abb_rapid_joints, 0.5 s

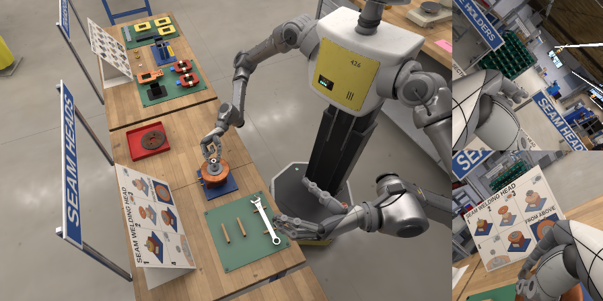R joints 1 50 -38 112 -23 -23 145, 571 -221 155, 45 80 -40, 86 -51 -5, 6, tips 16 35 134, 17 65 135, 7 48 68, -11 47 60. L joints 28 62 -11 123 71 -31 99, 647 224 535, 16 -99 -4, -98 -17 6, 104, tips 9 10 133, 25 -112 135, 7 -113 135, -11 -113 131. Torso joints 858. Base. Camera 927 370 1121, -35 -49 -80, -75 65 -7
T_ROB_R: MoveAbsJ [0.9,49.6,-38.1,112.1,-23.3,-23.2,144.7], vmax, fine, tool0;
T_ROB_R: g_MoveTo 6.1;
T_ROB_R: Set_thumb [15.9,34.6,134.3];
T_ROB_R: Set_index [16.8,65.4,135.2];
T_ROB_R: Set_middle [7.0,48.5,67.8];
T_ROB_R: Set_ring [-11.1,47.1,60.0];
T_ROB_L: MoveAbsJ [27.6,62.0,-10.6,123.3,70.6,-31.0,98.7], vmax, fine, tool0;
T_ROB_L: g_MoveTo 103.7;
T_ROB_L: Set_thumb [8.8,9.9,133.1];
T_ROB_L: Set_index [24.9,-112.5,134.8];
T_ROB_L: Set_middle [6.5,-112.5,135.3];
T_ROB_L: Set_ring [-11.4,-113.1,131.3];
Set_torso [857.9];
Set_base [0.0,0.0,0.0];

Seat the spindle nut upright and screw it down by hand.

T_ROB_R: MoveAbsJ [-3.6,42.0,-31.3,107.3,-27.4,-14.1,144.4], vmax, fine, tool0;
T_ROB_R: g_MoveTo 0.0;
T_ROB_R: Set_thumb [16.8,44.8,131.0];
T_ROB_R: Set_index [18.3,57.7,132.5];
T_ROB_R: Set_middle [7.0,47.9,68.2];
T_ROB_R: Set_ring [-11.1,47.1,59.9];
T_ROB_L: MoveAbsJ [27.6,61.9,-10.7,123.3,70.5,-31.0,98.8], vmax, fine, tool0;
Set_base [0.0,0.1,0.0];
